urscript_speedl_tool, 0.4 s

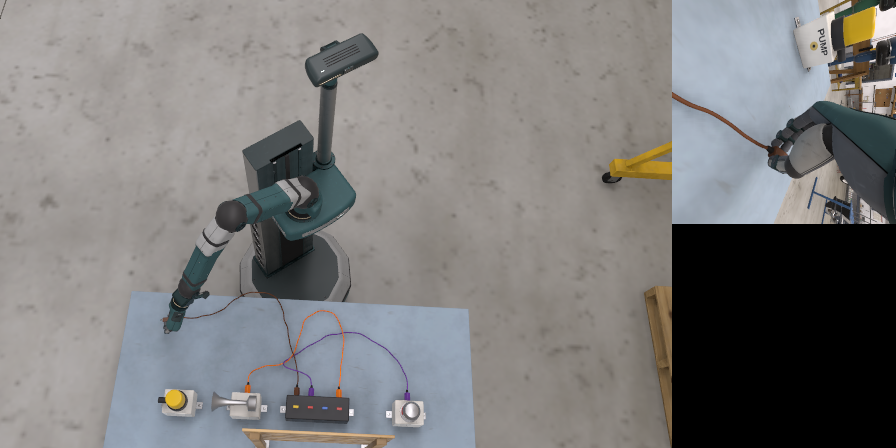R -492 2225 591, -47 85 23, -14 19 -97, 12, tips 15 30 124, 24 55 126, 6 59 124. Base. Camera 3116, 5 91 41, 100 -5 0

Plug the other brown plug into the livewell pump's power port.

speedl(in_tool([0.043, 0.067, -0.037, -0.04, -0.28, -0.62]), a=5)
rq_move(255)
set_thumb([0.000, 0.000, 0.000])
set_index([0.000, 0.000, 0.000])
set_middle([0.000, 0.000, 0.000])
set_base([0.000, 0.000, 0.000])
